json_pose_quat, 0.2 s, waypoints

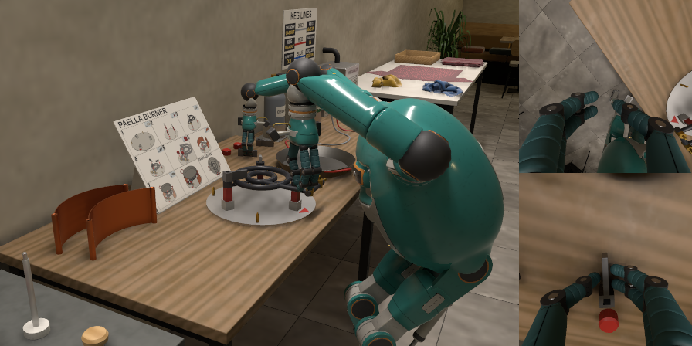R 478 -546 25, 1 0 -100, 24 97 0, 14, tips 0 -16 145, 12 15 147, -12 16 146. L 380 355 238, -2 4 -100, 36 -93 -4, 20, tips 0 19 146, 12 -18 147, -12 -19 146. Base. Camera 516 1416 650, -4 -94 -34, -100 4 1
{"right": {"position": [0.478, -0.546, 0.025], "rotation": [0.003, 0.122, 0.993, 0.000], "gripper": 0.014, "thumb": [0.000, -0.016, 0.145], "index": [0.012, 0.015, 0.147], "middle": [-0.012, 0.016, 0.146]}, "left": {"position": [0.380, 0.355, 0.238], "rotation": [0.019, -0.983, -0.183, 0.006], "gripper": 0.020, "thumb": [0.000, 0.019, 0.146], "index": [0.012, -0.018, 0.147], "middle": [-0.012, -0.019, 0.146]}, "base": [0.000, 0.000, 0.000]}

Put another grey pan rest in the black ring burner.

{"right": {"gripper": 0.005, "thumb": [0.000, -0.011, 0.145], "index": [0.012, 0.009, 0.147], "middle": [-0.012, 0.012, 0.146]}, "left": {"thumb": [0.000, 0.019, 0.145], "middle": [-0.012, -0.018, 0.147]}, "base": [0.000, -0.001, 0.001]}
